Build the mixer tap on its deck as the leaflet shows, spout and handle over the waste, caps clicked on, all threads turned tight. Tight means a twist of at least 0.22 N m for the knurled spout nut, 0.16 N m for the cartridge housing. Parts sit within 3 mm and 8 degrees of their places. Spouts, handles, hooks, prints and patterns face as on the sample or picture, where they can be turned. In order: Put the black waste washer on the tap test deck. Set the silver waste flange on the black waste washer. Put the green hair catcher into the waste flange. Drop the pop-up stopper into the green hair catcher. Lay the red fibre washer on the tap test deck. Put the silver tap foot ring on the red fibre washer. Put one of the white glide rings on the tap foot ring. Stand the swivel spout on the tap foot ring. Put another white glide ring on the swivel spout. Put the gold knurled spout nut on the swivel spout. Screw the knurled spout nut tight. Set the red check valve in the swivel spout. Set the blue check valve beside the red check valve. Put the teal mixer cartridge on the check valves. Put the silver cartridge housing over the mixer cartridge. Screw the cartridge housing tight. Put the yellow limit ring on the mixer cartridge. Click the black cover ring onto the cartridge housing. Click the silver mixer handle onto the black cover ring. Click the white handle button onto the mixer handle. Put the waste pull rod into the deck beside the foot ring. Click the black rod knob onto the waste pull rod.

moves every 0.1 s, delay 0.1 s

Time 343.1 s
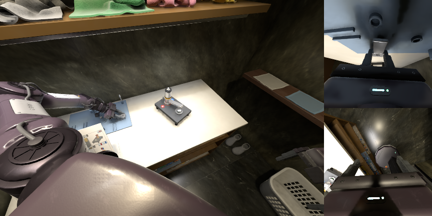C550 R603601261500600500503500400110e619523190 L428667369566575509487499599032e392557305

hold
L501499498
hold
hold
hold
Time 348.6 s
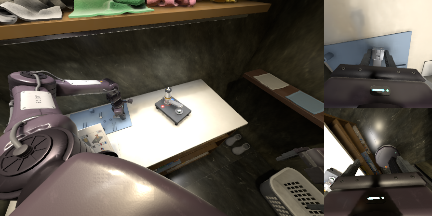C550 R603601261500600500503500400110e619523190 L427668369500600500513500401032e401555314

hold
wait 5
L500485499
L501472499
L504469500500497500500
L508473502500494500500
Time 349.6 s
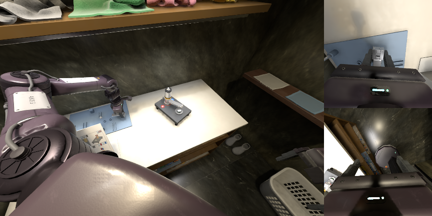C550 R603601261500600500503500400110e619523189 L428659369501600500515500401032e398553311

L513479505500489500500
L518486507500485501500
L521489508500483501500
L522489508500482500500
L521488507500482500500e514494512
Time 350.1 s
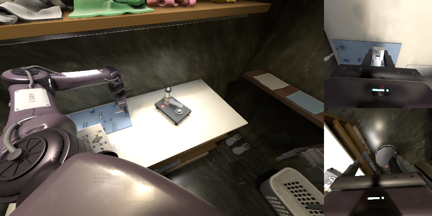C550 R603601261500600500503500400110e619523189 L437651373500600500541500409032e402552315

L521488507500482500500
L521487509501482500500
L521488508500482500500
L521488508500482500500
L521488508500482500500
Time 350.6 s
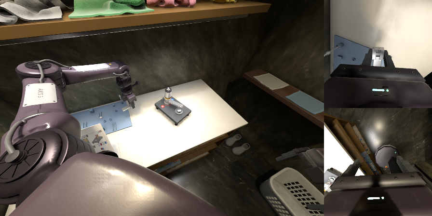C550 R602601261500600500503500400110e619523189 L449646378500600500570500429032e409550321

L522488508500482500500
L521488508500482500500
L521488508500482500500
L521488508500482500500e521494511
L521488508501482500500e524490511
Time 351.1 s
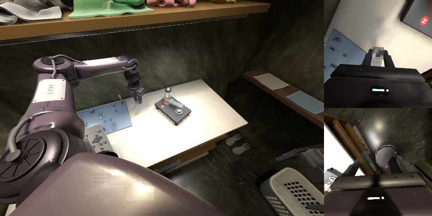C550 R602601261500600500503500400110e619523189 L459640383501600500589499454032e416549326

L521487508501483501500
L521487508500482500500
L521488508500482500500e526494510
L521489508500482500500e527491509
L521488508500482500500e525492507
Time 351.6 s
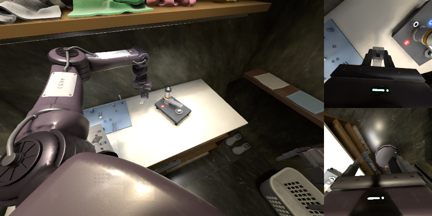C550 R602601261500600500503500400110e619523189 L472634389500600500599500489032e429544331

L521488507500482500500e525494506
L521487507500482500500e527495506
L521485505500482500500e527494505
L522483503500482500500e527491503
L522482503501482500500e528488502
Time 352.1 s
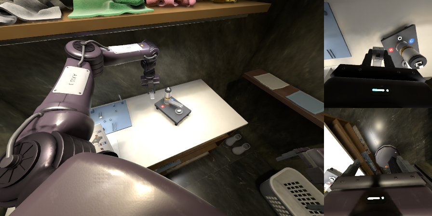C550 R602601261500600500503500400110e619523189 L483627392500600500598500521032e439541334

L522481502501482500500e529490502
L523481501500482500500e529494501
L523482501500483500500e531494500
L522483501500484500500e530494498
L521484500500485500500e530494497
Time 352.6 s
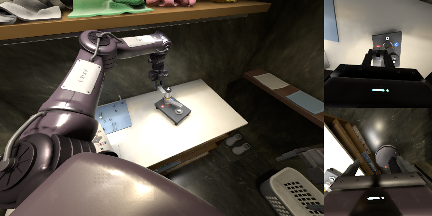C550 R602601261500600500503500400110e619523189 L497617395500600500584500555032e455534333

L525490498500488500500e534499497
L530494498500491500500e538503495
L526499497500494500500e535508496
L518500497500497500500e525506496
L508502497e514503497
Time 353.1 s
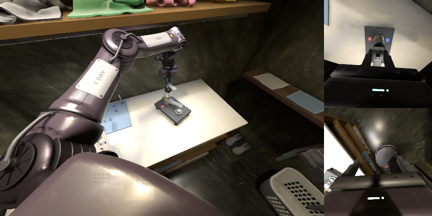C550 R602601261500600500503500400110e618523189 L509614394500600500574500567032e468534332

L500503498e507501498
L497503498500499499500e503504500
L497503498e505504500
L497502498500500500500e505504500
hold
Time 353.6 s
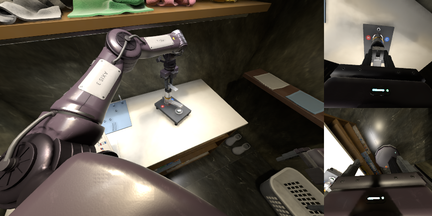C550 R602601261500600500503500400110e619523189 L511616394500600500574500567032e470534332

hold
hold
L498499498
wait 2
L499501498
hold
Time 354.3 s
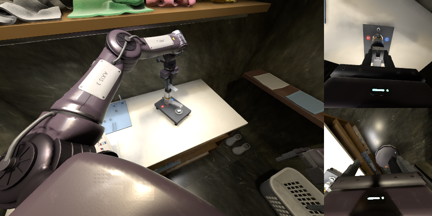C550 R602601261500600500503500400110e619523189 L511616394500600500574500567032e470535332

L498500498
hold
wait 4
L497499497
hold
hold
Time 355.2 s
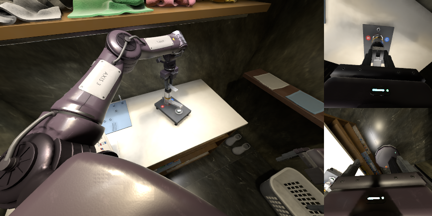C550 R602601261500600500503500400110e619523189 L511617394500600500574500567032e469535332

hold
hold
L498503497
L498507497
L498507498
L499505498
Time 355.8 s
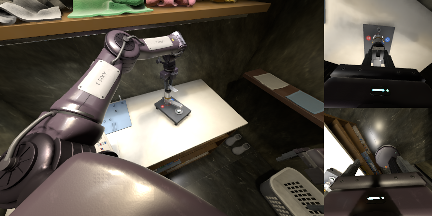C550 R602601261500600500503500400110e619523189 L510619394500600500574500567032e469536332

hold
hold
hold
L498500498
L498502498
L498505498
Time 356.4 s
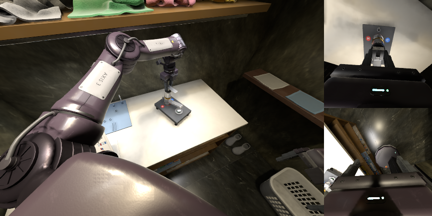C550 R602601261500600500503500400110e619523189 L511620394500600500574500567032e469536332

L498505498
L498508498
L498510498
L498513498
L498515498
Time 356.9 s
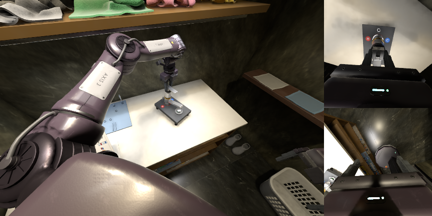C550 R602601261500600500503500400110e619523190 L511620395500600501574499567032e469537333

L498517498
L498520498
L499520498
hold
hold
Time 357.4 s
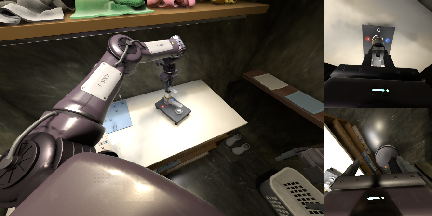C549 R603601262500600500503500400110e619523192 L511621396500600501574499568032e470538334

L498510498
L498502498499500500510
L499501498499500500500
hold
L499500497
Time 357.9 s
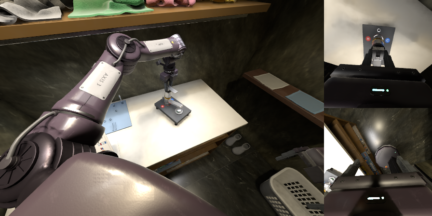C550 R602601261500600500503500400110e619522190 L511620394500600500573500568032e469537332

hold
L498499498
hold
hold
hold
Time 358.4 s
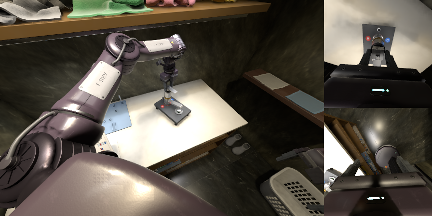C550 R602601261500600500503500400110e619523189 L511621394500600500574500568042e468537332

L498490499
L498481499
L499481498
L497487497500500500489
L487493499
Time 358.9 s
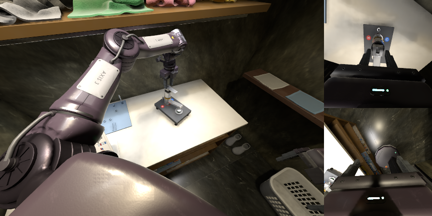C550 R602601261500600500503500400110e619523189 L511615394500600500574500568042e469534332

L476499501
L465505502
L458512501
L454522499
L454529497
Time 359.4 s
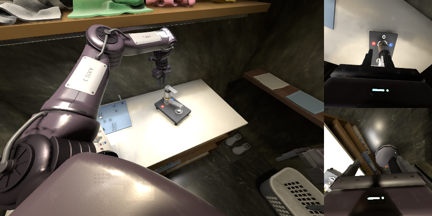C550 R602601261500600500503500400110e619523189 L497616395500600500574500568031e456532333

L454530494
L453526492e465508497
L451521489e465504494
L450517485e460509491
L449516483e458513488
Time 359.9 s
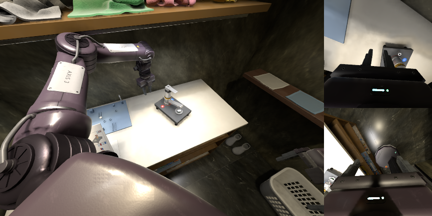C550 R602601261500600500503500400110e619523189 L472630392500600500574500568031e434536331

L448515484
L449515484
L450515484e467515483
L450515484
L450514484
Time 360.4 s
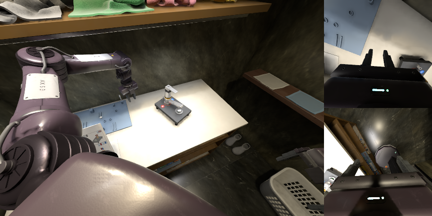C550 R602601261500600500503500400110e619523189 L442640383500600500574500568031e407545320

L450514483
L450515483
L450515484e480513481
L450514484e483513481
L450514484
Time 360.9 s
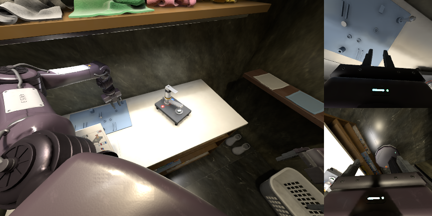C550 R602601261500600500503500400110e619523190 L417648376500600500574500568031e397550310

L450514484
L453514484
L458513486
L469511490
L481510493
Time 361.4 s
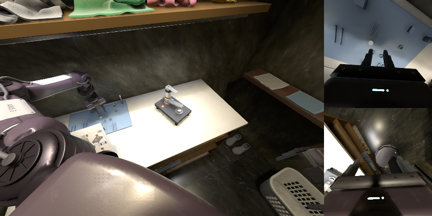C550 R603600261500600500503500400110e620523190 L391656368500600500574500568031e390553301

L491508496
L498506498
L501503498
hold
hold
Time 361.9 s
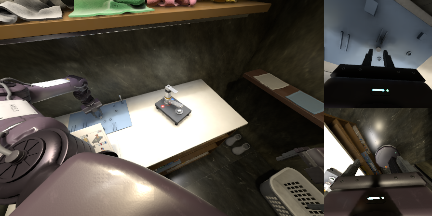C550 R603600261500600500503500400110e619523190 L385660366500600500574500568031e390554301

L500499499
L500500499
L501506499
L502512499
L502512499
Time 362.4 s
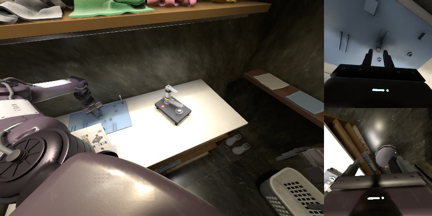C550 R603600261500600500503500400110e619523190 L386664366500600500574500568031e391554303

L500509499
L500505499
L500503498
hold
L501499499
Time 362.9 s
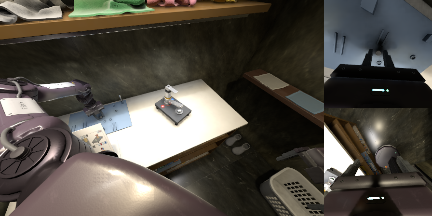C550 R603600261500600500503500400110e619523190 L385667366500600500574500568031e392554304

L501499499500500500469
hold
L500499499
hold
hold
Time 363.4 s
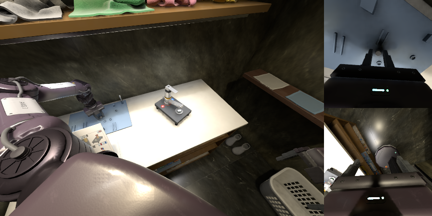C550 R603600261500600500503500400110e619523190 L386667366500600500574500568029e392554305

hold
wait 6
L502498499
hold
L502498499
hold
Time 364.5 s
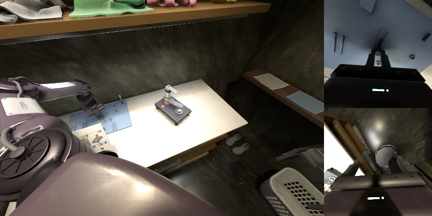C550 R603600261500600500503500400110e619523190 L386667366500600500574500568016e392554305

hold
L500486499
L501473499
L508468501
L517470504
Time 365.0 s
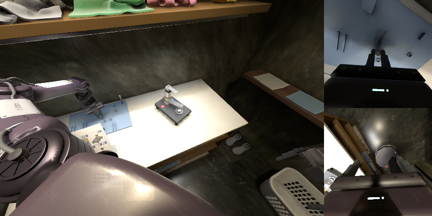C550 R603600261500600500503500400110e619523189 L386661367500600500574500568016e390554302

L530476510
L541483514
L547485516
L548485516
L548484516
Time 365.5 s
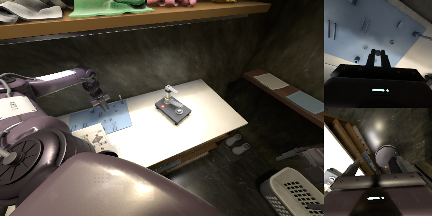C550 R603600261500600500503500400110e619522190 L403650373500600500574500568016e393552305

L547484515
L547484516
L547485516
L548485516
L548485516
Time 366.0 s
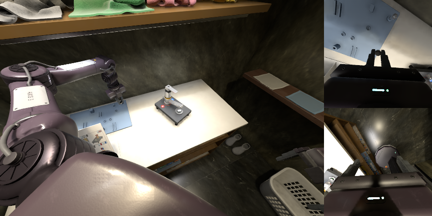C550 R603600261500600500503500400110e619523190 L429641383500600500574500568016e404549317

L547484516e535490523
L547484516
L547484516
L547485515e546491519
L547485516e549488516
